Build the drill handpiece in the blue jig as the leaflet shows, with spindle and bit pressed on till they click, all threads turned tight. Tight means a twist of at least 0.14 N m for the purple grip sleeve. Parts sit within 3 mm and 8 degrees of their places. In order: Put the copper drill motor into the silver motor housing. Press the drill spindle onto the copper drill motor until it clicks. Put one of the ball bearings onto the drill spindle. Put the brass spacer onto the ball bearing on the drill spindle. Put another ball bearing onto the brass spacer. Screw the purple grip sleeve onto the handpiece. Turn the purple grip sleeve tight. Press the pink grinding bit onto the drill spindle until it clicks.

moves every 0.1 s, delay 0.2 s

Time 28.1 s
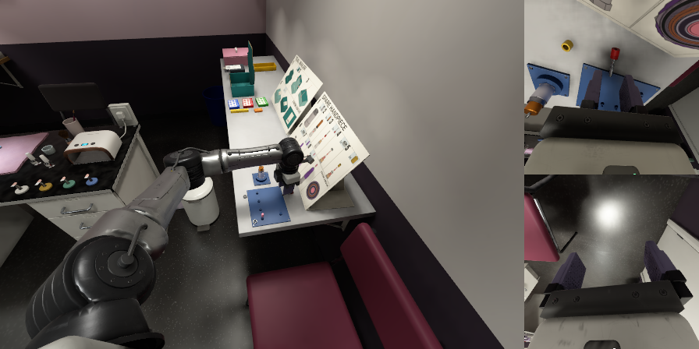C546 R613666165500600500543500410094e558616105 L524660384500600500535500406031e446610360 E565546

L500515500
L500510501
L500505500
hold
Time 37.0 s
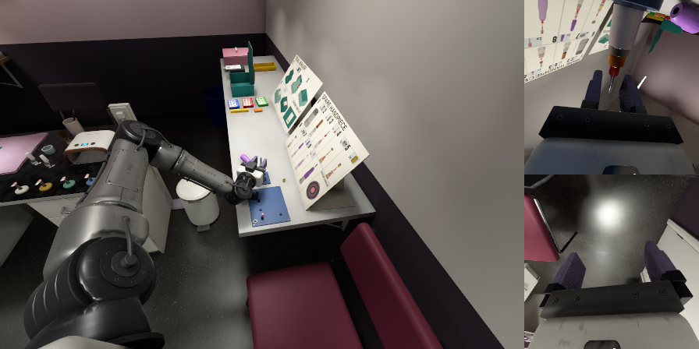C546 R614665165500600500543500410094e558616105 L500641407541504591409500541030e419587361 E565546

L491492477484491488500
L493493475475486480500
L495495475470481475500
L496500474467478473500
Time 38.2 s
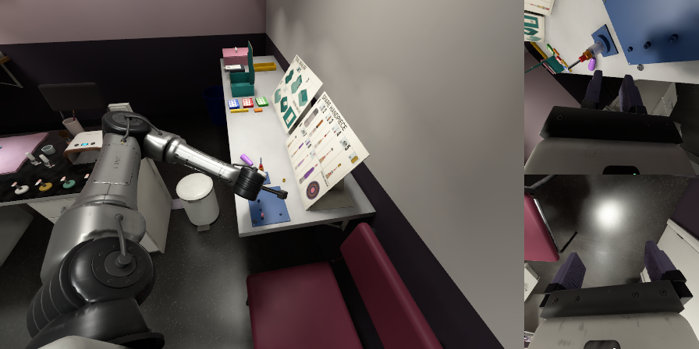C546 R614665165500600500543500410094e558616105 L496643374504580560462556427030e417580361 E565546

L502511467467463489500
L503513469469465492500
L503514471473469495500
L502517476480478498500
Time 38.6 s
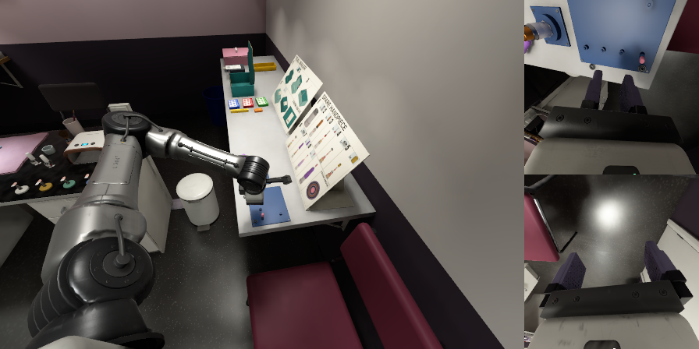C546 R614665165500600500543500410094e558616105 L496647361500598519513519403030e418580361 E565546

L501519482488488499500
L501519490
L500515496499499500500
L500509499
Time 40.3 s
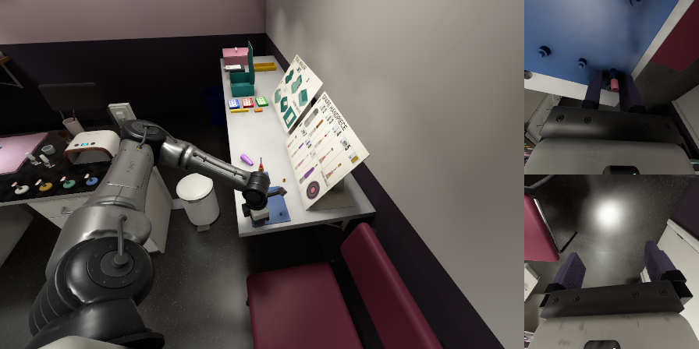C546 R613665165500600500543500410094e558617105 L497666354500600500534500406030e423587362 E565546

L501501500500500500470
hold
hold
hold
hold
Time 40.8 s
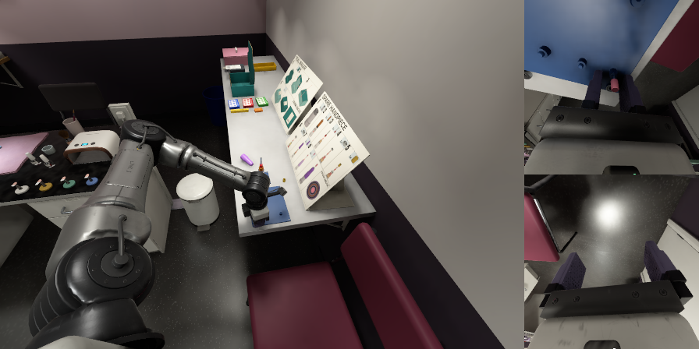C546 R613665165500600500543500410094e558616105 L498666354500600500534500406022e423587362 E565546

hold
L500499500
L500492500
L500481500
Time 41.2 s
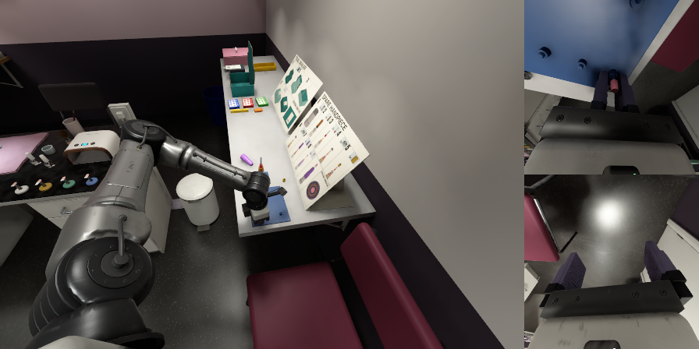C546 R614665165500600500543500410094e558616105 L498666354500600500534500406015e423587362 E565546

L500467503500501500500
L500457508500502500500
L502451518500504500500
L503450528500505500500
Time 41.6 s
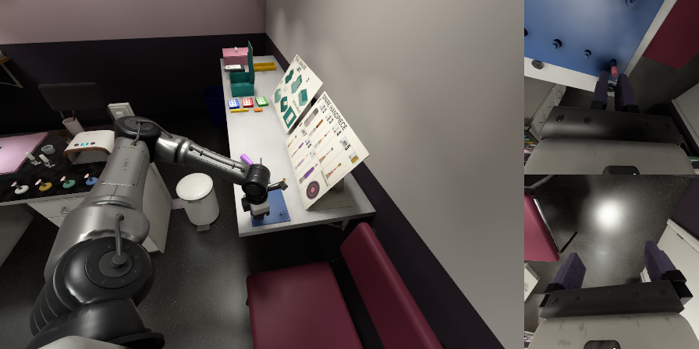C546 R614665165500600500543500410094e558616105 L498654355500600500533500406015e420582362 E565546

L504455540500505500500
L505463548500505500500
L506472555500505500500
L506480558500505500500
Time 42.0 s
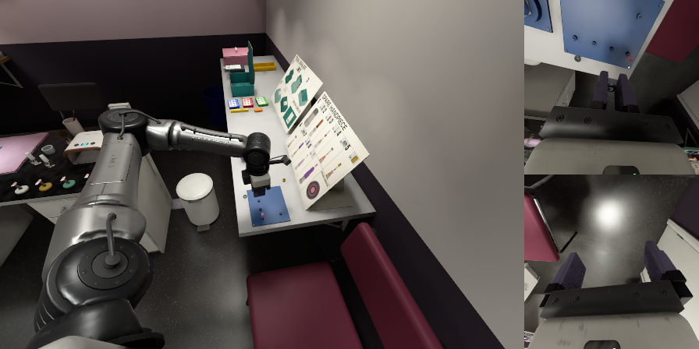C546 R614665165500600500543500410094e558616105 L499636370500600500526500404015e418578361 E565546

L506487557500505500500
L505493554501504501500
L505498547501503501500
L504502539501502500500
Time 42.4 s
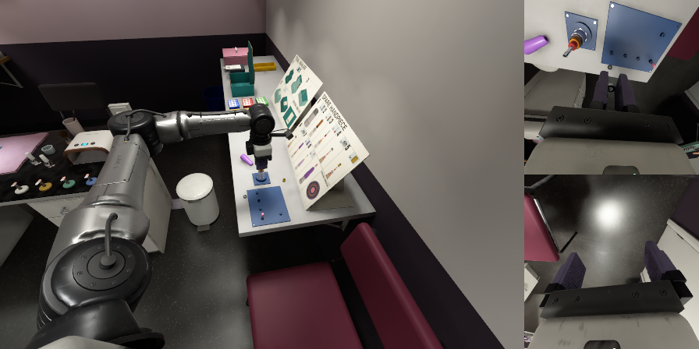C546 R614665165500600500543500410094e558616105 L501630390500600499520499402015e423580363 E565546

L503505529
L502508521
L501510511
L501510504
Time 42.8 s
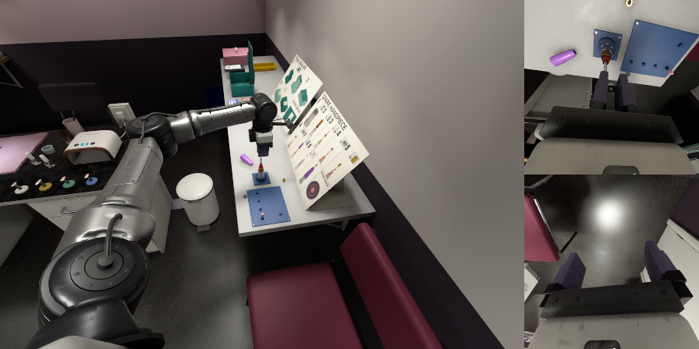C546 R614665165500600500543500410094e558616105 L502630405500600499518499402015e430584365 E565546

hold
L500502500
hold
hold
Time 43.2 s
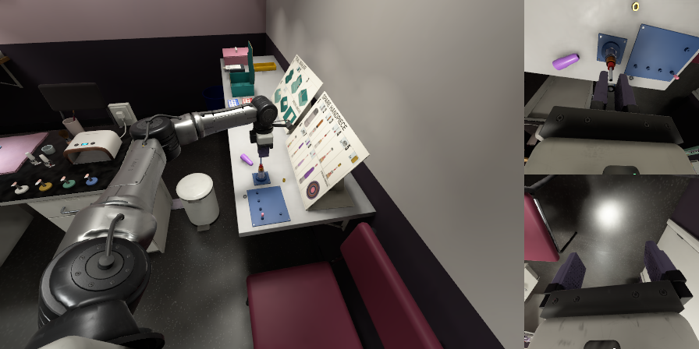C546 R614665165500600500543500410094e558616105 L502633407500600500518500402015e432586365 E565546

L500504500
L500508500500500501500
L500509500
L500507500
L500505500
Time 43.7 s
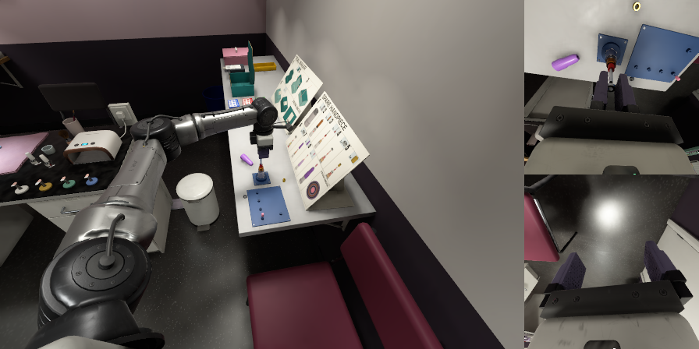C546 R614665165500600500543500410094e558616105 L502636407499600500518500402015e433586365 E565546

L500505499
L500505499
L500505500
hold
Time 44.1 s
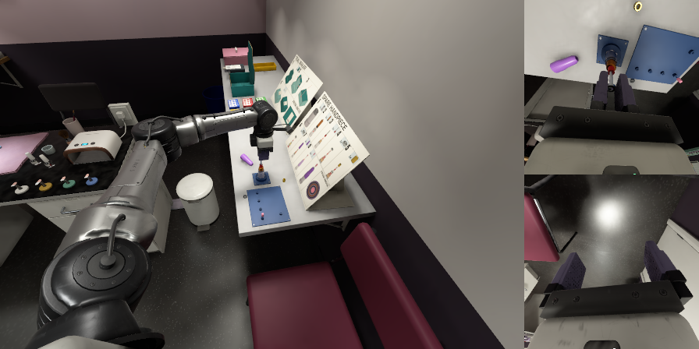C546 R614665165500600500543500410094e558616105 L503637407499600500518500402015e433587365 E565546

hold
hold
R500500499 L500499498
L500493498
L500489499
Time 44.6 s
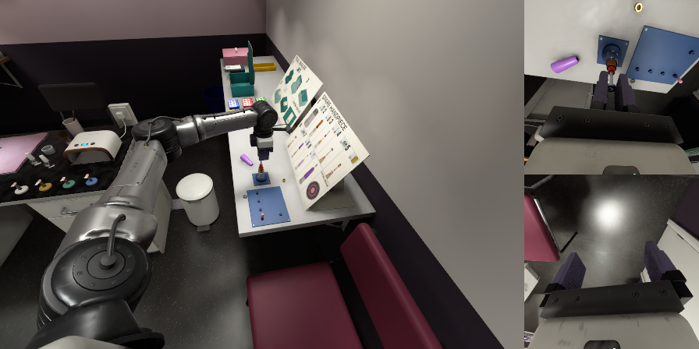C546 R614665165500600500543500410094e558616105 L502637407499600500518500402015e433587365 E565546

L500489501
hold
L500498500
hold
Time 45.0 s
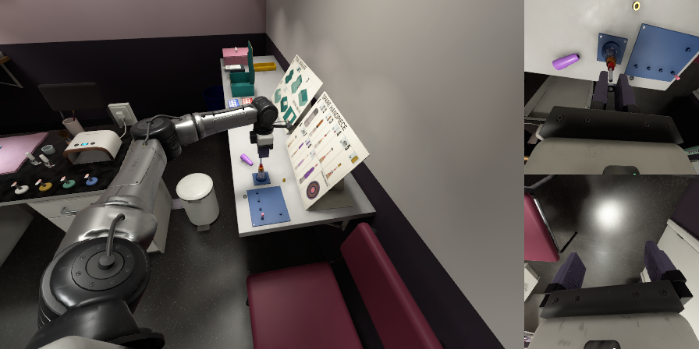C546 R614665165500600500543500410094e558616105 L502633407499600500518500402015e433586365 E565546

hold
L500503500500500499500
L500507500
L500508499
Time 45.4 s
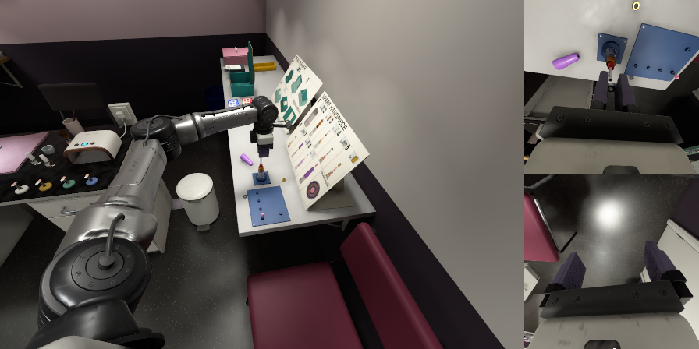C546 R614665165500600500543500410094e558616105 L503634407500600500518500402015e432586365 E565546

L500507499
L500505500
L500505500
L500504500
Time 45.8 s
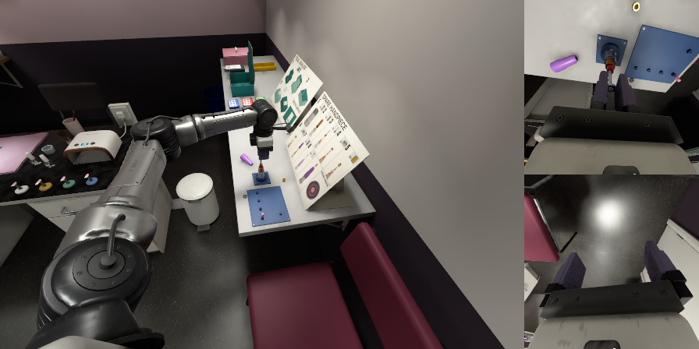C546 R614665165500600500543500410094e558616105 L503637406500600500518500402015e432586365 E565546

L500504500
L500503500
hold
hold
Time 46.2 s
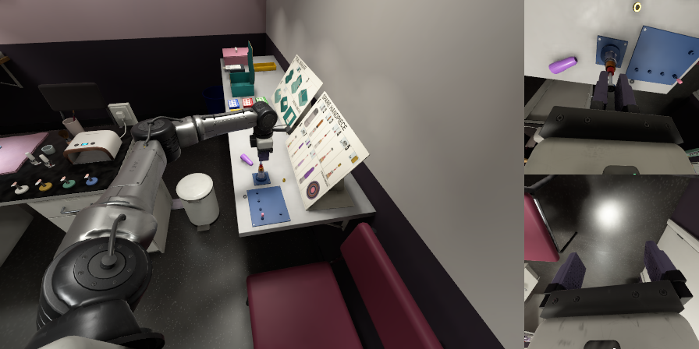C546 R614665165500600500543500410094e558616105 L503638406500600500518500402015e432587365 E565546

hold
L500507500
L500514500
L500517500
L500515500
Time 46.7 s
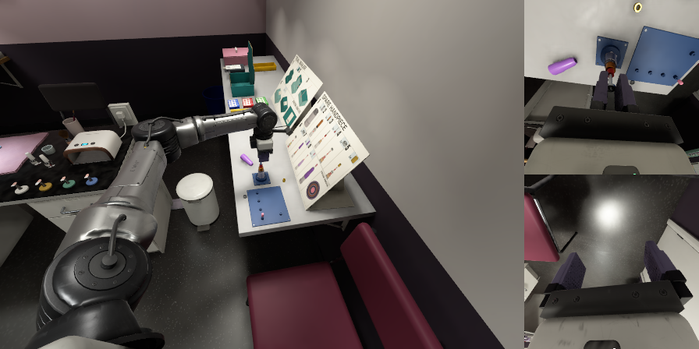C546 R614665165500600500543500410094e558616105 L503641406500600500518500402015e433588365 E565546

L500511500
L500508500
L500504500
hold
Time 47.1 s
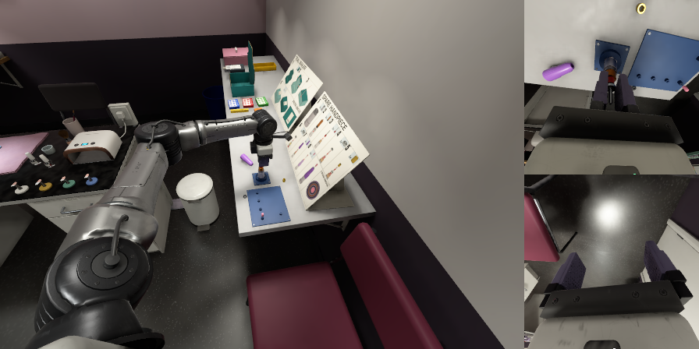C546 R614665165500600500543500410094e558616105 L503645406500600500518500402015e433589364 E565546

hold
L500500499500500500513
hold
hold
hold
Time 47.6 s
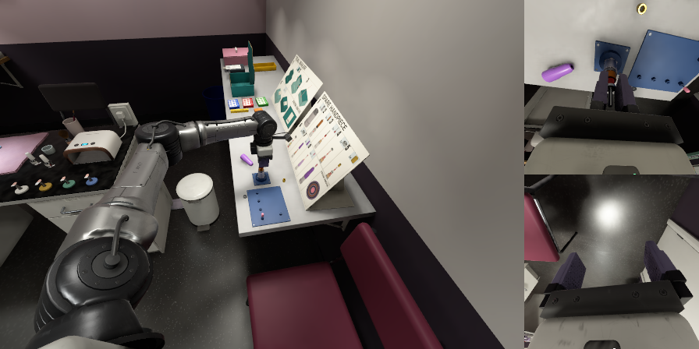C546 R614665165500600500543500410094e558616105 L503646406500600500518500402015e433589364 E565546

hold
hold
hold
hold
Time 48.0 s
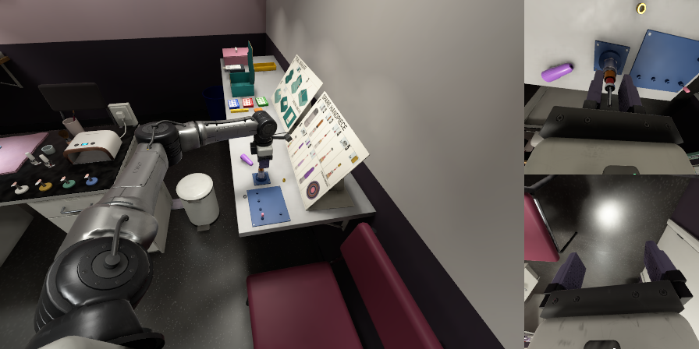C546 R614665165500600500543500410094e558616105 L503646406500600500518500402028e433589364 E565546

L500496501
L500488500
L500480500
L500475500
L507474500500498500500e505492502
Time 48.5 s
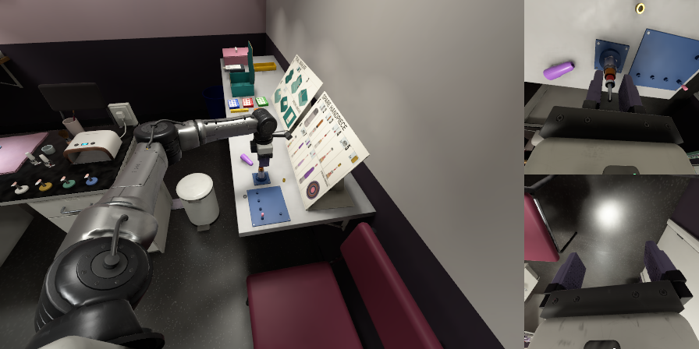C546 R614665165500600500543500410094e558616105 L503642406500600500518500402028e433588365 E565546

L519475498500495500500
L526492497500492500500
L525522496500491500500
L516542497500491500500
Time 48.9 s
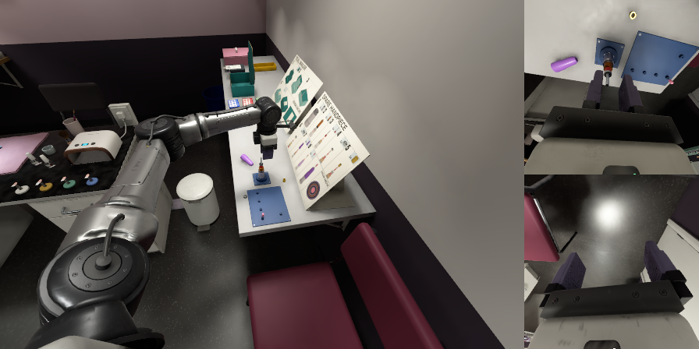C546 R614666165500600500543500410094e558616105 L509633406500600500524500403028e438587365 E565546

L508545497500492501500
L503537499500495500500
L501529501
L500521501
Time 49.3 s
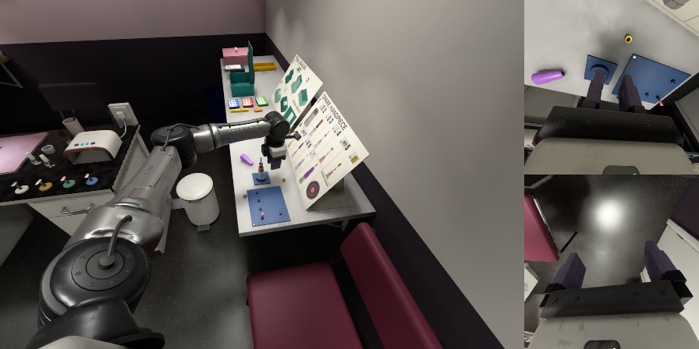C546 R614665165500600500543500410094e558616105 L513650405500600500534500406028e443594365 E565546

L500515500500500500500
L500509500
L500504500
hold
